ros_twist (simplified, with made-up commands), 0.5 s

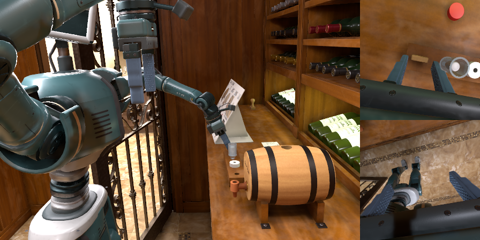R 286 -238 420, 0 0 -100, 0 -100 0, 110. L 484 398 75, 42 0 -91, 1 -100 1, 47. Base. Camera 398 -764 502, -9 96 -26, 100 8 -6

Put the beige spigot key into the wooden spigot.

right_twist: {linear: {x: 0.000, y: 0.000, z: 0.000}, angular: {x: 0.00, y: 0.00, z: 0.00}}
right_gripper: {position: 0.110}
left_twist: {linear: {x: 0.019, y: 0.000, z: -0.040}, angular: {x: 0.00, y: 0.00, z: 0.00}}
left_gripper: {position: 0.047}
cmd_vel: {linear: {x: 0.000, y: 0.000}, angular: {z: 0.000}}
